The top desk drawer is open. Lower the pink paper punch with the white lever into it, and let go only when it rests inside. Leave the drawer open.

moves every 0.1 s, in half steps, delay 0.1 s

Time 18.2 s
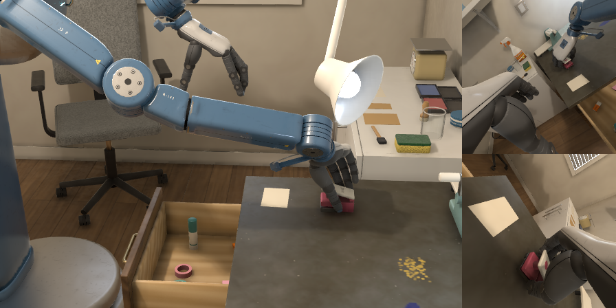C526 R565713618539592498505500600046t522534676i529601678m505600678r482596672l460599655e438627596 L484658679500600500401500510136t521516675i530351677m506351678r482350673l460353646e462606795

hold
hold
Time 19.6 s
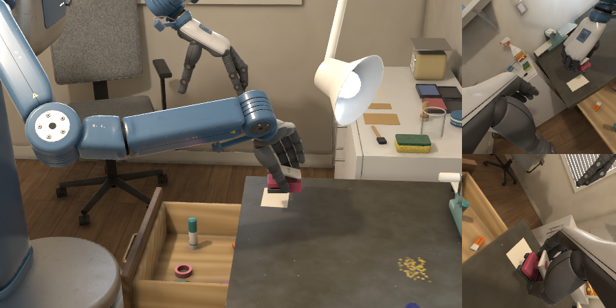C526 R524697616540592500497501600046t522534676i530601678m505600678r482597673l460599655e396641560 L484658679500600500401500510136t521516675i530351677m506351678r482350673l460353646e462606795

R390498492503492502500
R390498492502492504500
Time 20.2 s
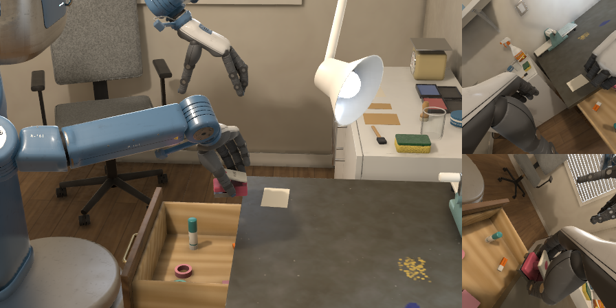C526 R490699613540592504489500599046t522534676i530601678m505600678r482597673l460599655e368638546 L484658679500600500401500510136t521516675i530351677m506351678r482350673l460353646e462606795

R460594498500496503500
R481602499
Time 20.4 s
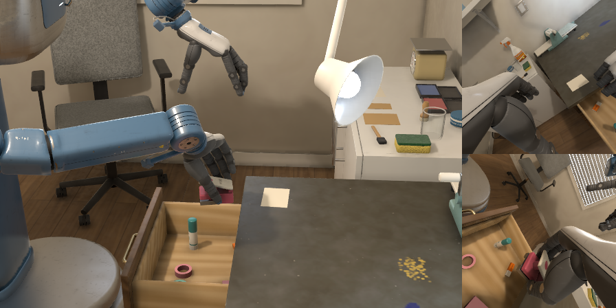C526 R484708613540592505487500599046t522534676i530601678m505600678r482597673l460599655e365640546 L483658679500600500401500510136t521516675i530351677m506351678r482350673l460353646e462606795

R494592501t499531492m501491497r501497499
R496572502
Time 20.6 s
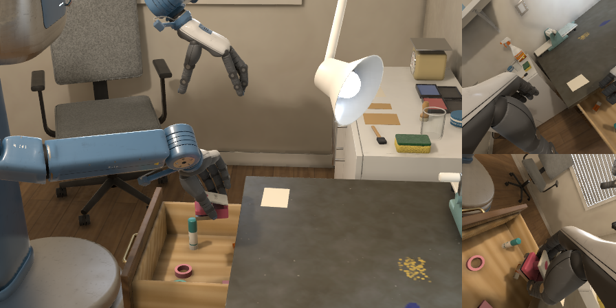C526 R483719613539592506486500599046t522534676i530601678m505600678r482597673l460599655e365644550 L484658679500600500401500510136t521516675i530351677m506351678r482350673l460353646e462606795

R498542503
R497516500t500532491r500495499
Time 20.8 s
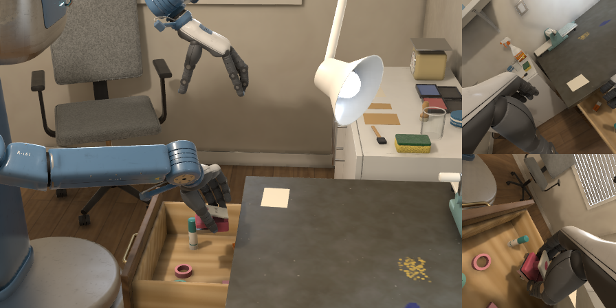C526 R483726613539592506486500599046t521533676i530600678m506600678r483597673l460599655e365646552 L484658679500600500401500510136t521516675i530351677m506351678r482350673l460353646e462606795

hold
hold
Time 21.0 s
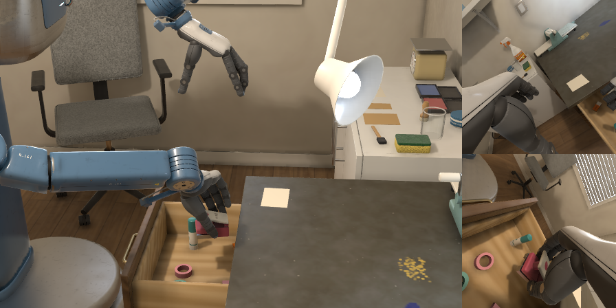C526 R483728613539592505486500599046t521533676i530600678m506600678r482597673l460599655e365646552 L484658679500600500401500510136t521516675i530351677m506351678r482350673l460353646e462606795

hold
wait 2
R500496503
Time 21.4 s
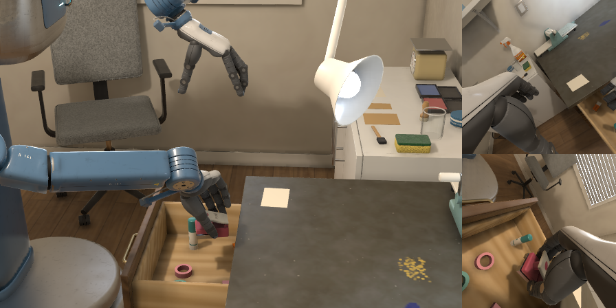C526 R483728613539592505486500599046t521533676i530600678m506600678r482597673l460599655e365646552 L484658679500600500401500510136t521516675i530351677m506351678r482350673l460353646e462606795

hold
R500496503
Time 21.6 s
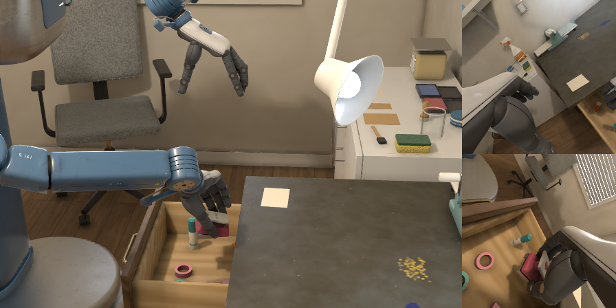C526 R483728613539592505486500599046t521533676i530600678m506600678r482597673l460599655e365646552 L484658679500600500401500510136t521516675i530351677m506351678r482350673l460353646e462606795

Rt501532491m500491497r501496499
hold
R499500502
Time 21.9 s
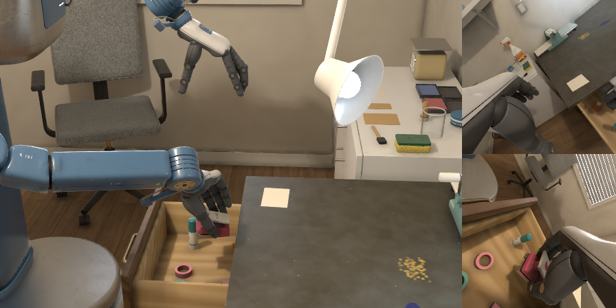C526 R484728613539592505486500599046t521533676i530600678m506600678r483597673l460599655e365646552 L484658679500600500401500510136t521516675i530351677m506351678r482350673l460353646e462606795

R499516502
R497538500
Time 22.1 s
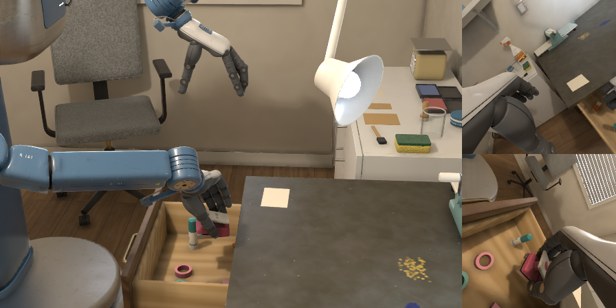C526 R484728613539592505486500599046t521533676i530600678m506600678r483597673l460599655e365647553 L484658679500600500401500510136t521516675i530351677m506351678r482350673l460353646e462606795

R497560500
R497572500
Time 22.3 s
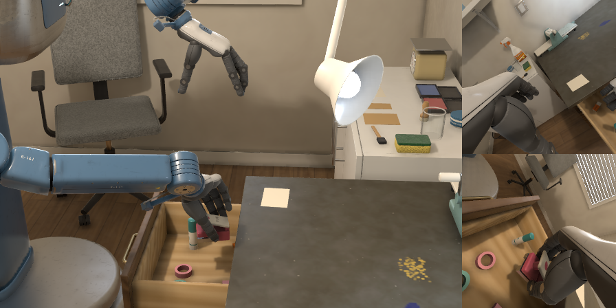C526 R484734613539592505486500599046t521533676i530600678m506600678r483597673l460599655e366649555 L484658679500600500401500510136t521516675i530351677m506351678r482350673l460353646e462606795

R496578502
R496574502
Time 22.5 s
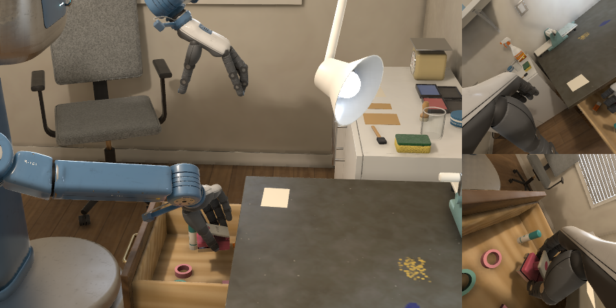C526 R484742613538592506486500599046t521533676i530600678m506600678r483597673l460599655e367652559 L484658679500600500401500510136t521516675i530351677m506351678r482350673l460353646e462606795

R496560502
R499540502t502532491
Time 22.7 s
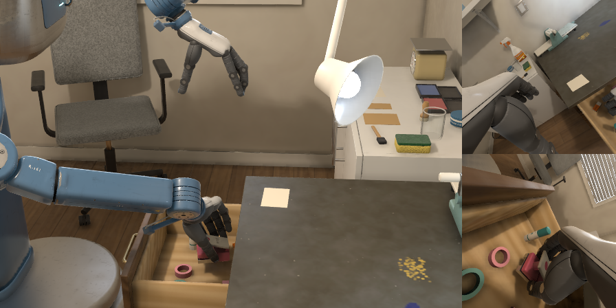C526 R483751613538592506486499599046t521533676i530600678m506600678r483597673l460599655e368655562 L484658679500600500401500510136t521516675i530351677m506351678r482350673l460353646e462606795

R498524499
R499512502
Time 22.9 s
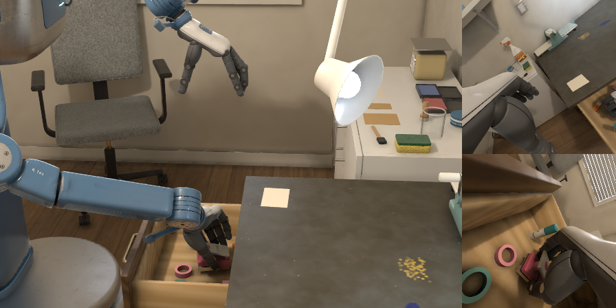C526 R484755613539592506486500599046t521533676i530600678m506600678r483597673l460599655e368656564 L484658679500600500401500510136t521516675i530351677m506351678r482350673l460353646e462606795

hold
hold
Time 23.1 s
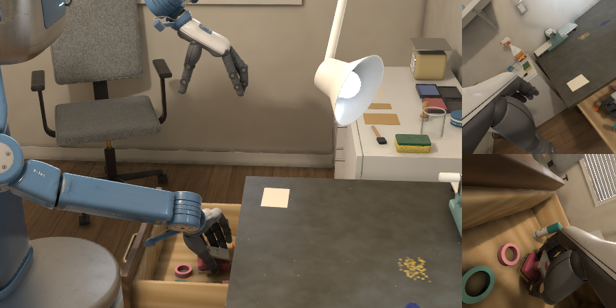C526 R484756613539592505487500599046t521533676i530600678m506600678r483597673l460599655e368656564 L484658679500600500401500510136t521516675i530351677m506351678r482350673l460353646e462606795

R497504500
R497506500
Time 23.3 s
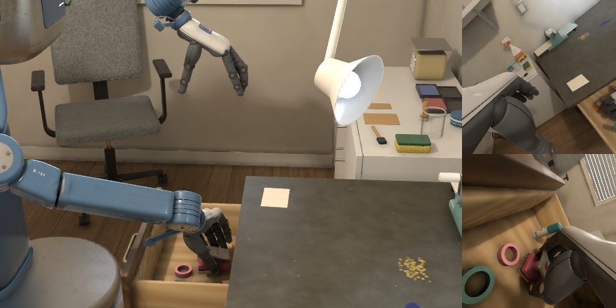C526 R484756613539592505487500599046t521533676i530600678m506600678r483597673l460599655e368656564 L484658679500600500401500510136t521516675i530351677m506351678r482350673l460353646e462606795

R497508500
hold
hold
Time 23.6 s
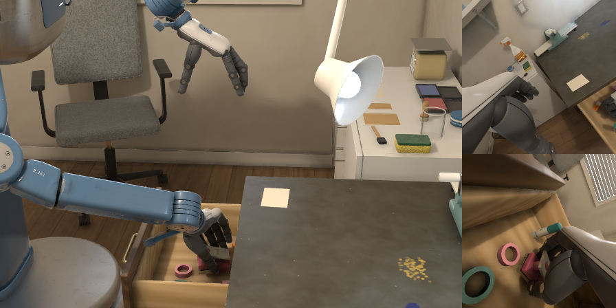C526 R484756613539592505487500599046t521533676i530600678m506600677r483597673l460599655e368656564 L483658679500600500401500510136t521516675i530351677m506351678r482350673l460353646e462606795

Rt501516497i500491499m500495499r500498499
Rt501500500i500499500m500499500r500499500
Rt500499500i500501500m500501500r500501500l500501500
hold
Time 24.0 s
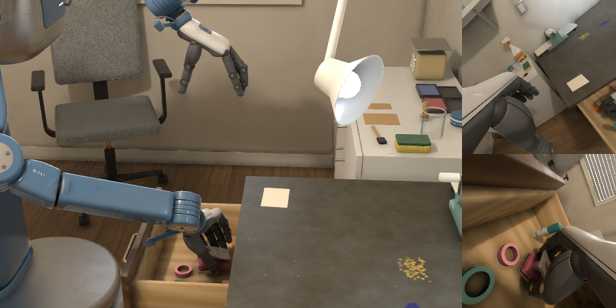C526 R483756613539592505487500599048t521531676i530601678m505601678r483597673l460599655e368657565 L484658679500600500401500510136t521516675i530351677m506351678r482350673l460353646e462606795

Rt500501500i500501500m500501500r500502500l500502500
Rt500500499i500502500m500501500l500502500
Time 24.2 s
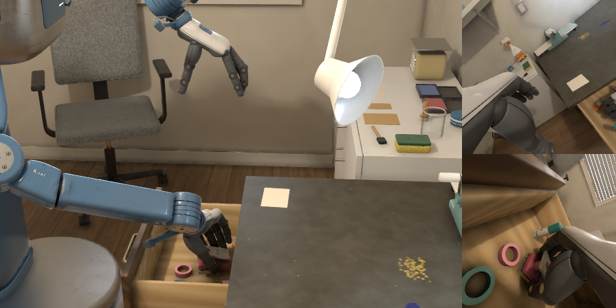C526 R483757613539592506486500599050t521531676i530601678m505602678r483598673l460600655e368657565 L484658679500600500401500510136t521516675i530351677m506351678r482350673l460353646e462606795

Rt500496500i500506500m500505500r500506500l500506500
Rt500491500i500511500m500508500r500509500l500511500
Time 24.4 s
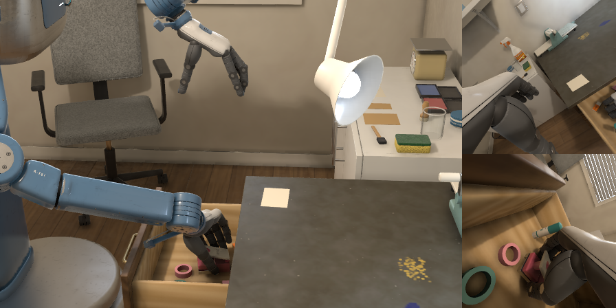C526 R483757613539592506486500599051t521530676i529602677m505602678r483599673l460601655e368657565 L484658679500600500401500510136t521516675i530351677m506351678r482350673l460353646e462606795

R499502502i501512501m500506500r500511500l500511500
Rt501497500i501512501r500506500
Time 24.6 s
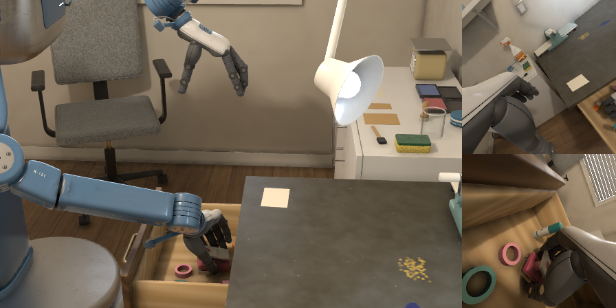C526 R484757613539592506486500599062t521524676i529607677m505608678r483606673l460609655e369657565 L484658679500600500401500510136t521516675i530351677m506351678r482350673l460353646e462606795

Ri501510501
hold
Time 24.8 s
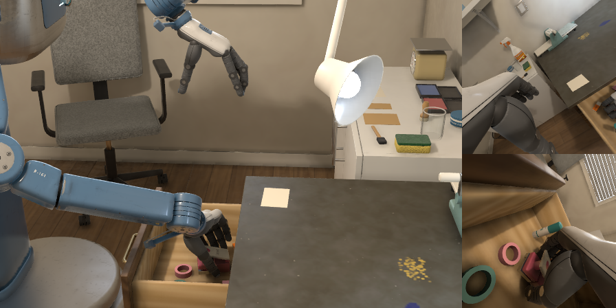C526 R484757613539592506486500599067t521522676i529611678m505609678r483610673l460613655e369657565 L484658679500600500401500510136t521516675i530351677m506351678r482350673l460353646e462606795

R496492502t500497500i501510500m500504500r500503500l501503500
R496472502r500504500
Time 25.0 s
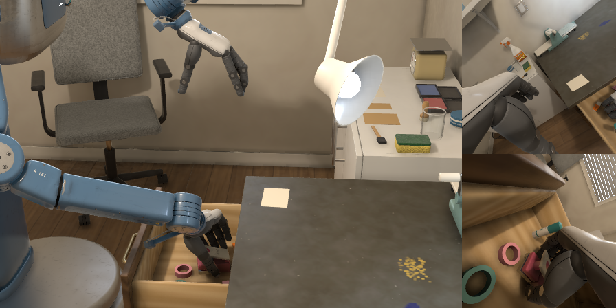C526 R484757613539592506486499599068t522523676i530615678m505610678r483610673l460614655e368656564 L484658679500600500401500510136t521516675i530351677m506351678r482350673l460353646e462606795

R499446502i500501500
R500422500i500494500l500501500
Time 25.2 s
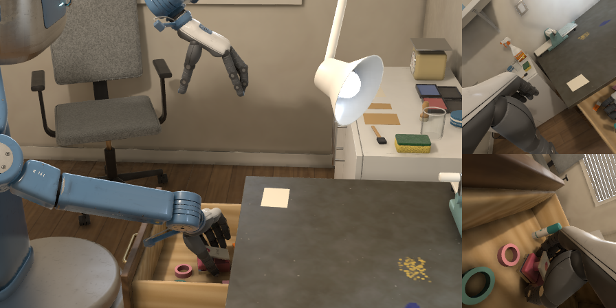C526 R483753613539592505487500599075t521520676i530621678m505613678r483613673l461616655e367655562 L484658679500600500401500510136t521516675i530351677m506351678r482350673l460353646e462606795

R499410502i500492500
R500404503
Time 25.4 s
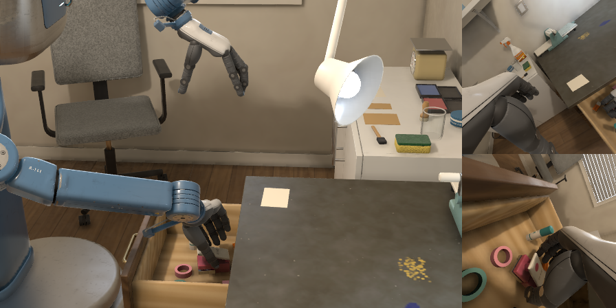C526 R483744613539592505487500599074t521520676i530617678m505613678r483614673l461617655e366652558 L484658679500600500401500510136t521516675i530351677m506351678r482350673l460353646e462606795

R500402503
R500402500502498501500
